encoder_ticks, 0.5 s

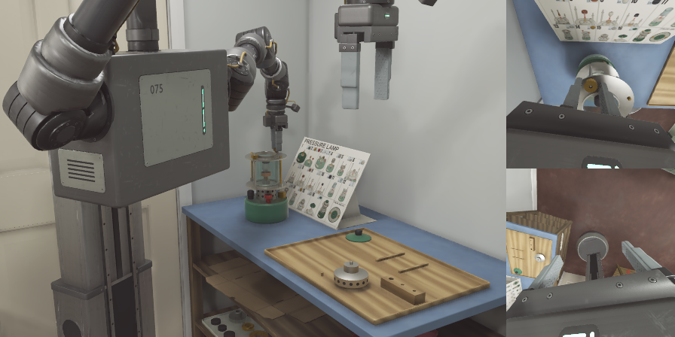R joints 140 -1 -130 70 -75 60 150, 555 -103 555, 0 0 -100, 0 -100 0, 110. L joints 51 117 -130 52 -21 53 -76, -136 866 248, 0 1 -100, 76 -65 0, 32. Torso joints 840. Base. Camera 832 -853 639, -51 83 -23, 85 52 -2
3644,2036,570,2839,1190,2734,3752,110,2624,3385,568,2644,1804,2647,1185,32,840,0,0,2048

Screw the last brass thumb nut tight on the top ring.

3645,2036,569,2838,1190,2735,3751,110,2747,3372,654,2537,1473,2598,1655,32,840,0,0,2048
